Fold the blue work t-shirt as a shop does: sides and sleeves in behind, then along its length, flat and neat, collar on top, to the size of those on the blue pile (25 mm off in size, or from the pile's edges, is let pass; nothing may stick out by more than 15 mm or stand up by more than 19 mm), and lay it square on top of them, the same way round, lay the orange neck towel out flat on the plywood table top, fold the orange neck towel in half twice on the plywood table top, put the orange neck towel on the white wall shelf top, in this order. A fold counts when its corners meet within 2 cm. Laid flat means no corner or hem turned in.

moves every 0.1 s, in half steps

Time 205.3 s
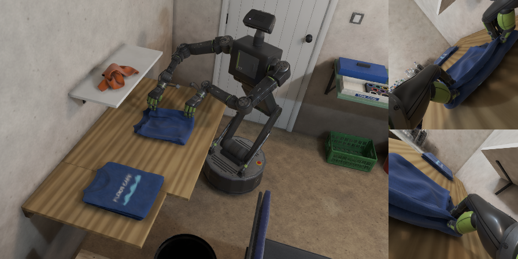C541 R458819662481592467462462416003t514533625i522551626m503552626r487549622l473549609e500769770 L510819650476592469557539573001t517463624i521447627m506449626r487453622l472451609e595783634

R499488492 L501488490
hold
hold
R504496500
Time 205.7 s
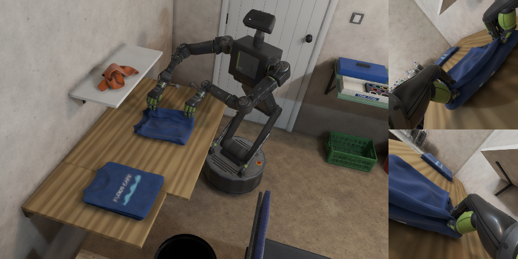C541 R457818661481592467462462416003t514533625i522551626m503552626r487549622l473549609e500769769 L510818649476592469557539573001t517463624i521447627m506449626r487453622l472451609e595781633

hold
hold
L504498502
hold
hold
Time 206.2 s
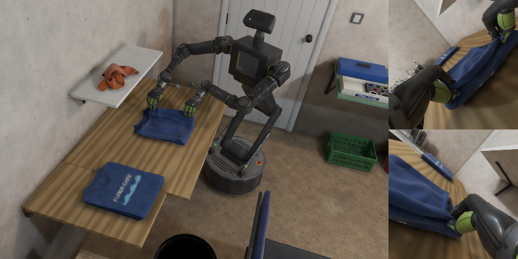C541 R457818661481592467462462416003t514533625i522551626m503552626r487549622l473549609e500769769 L510818650476592469557539573001t517463624i521447627m506449626r487453622l472451609e595782633

hold
hold
R499492490 L499492490
R496484477 L496484477
R494476463 L492478463
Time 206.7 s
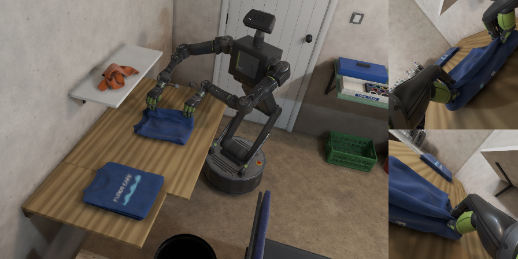C541 R456816658481592467462461416003t514533625i522551626m503552626r487549622l473549609e499769767 L509816647476592469557539572001t517463624i521447627m506449626r487453622l472451609e595781632

R493474455498498500500 L489478455
R490480449 L490482449
R488488446 L488488446
R488492444e497494437 L488492444e506482483
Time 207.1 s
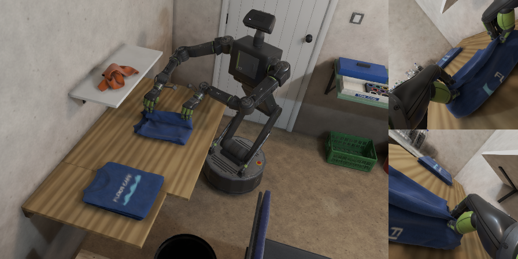C541 R453813646481592466462461416003t514533625i522551626m503552626r487549622l473549609e498768756 L505813635476592469557539573001t517463624i521447627m506449626r487453622l472451609e597778628

R488492446 L488492442
R488492444 L488494444
R490496447 L490496447
R493496457 L490496459
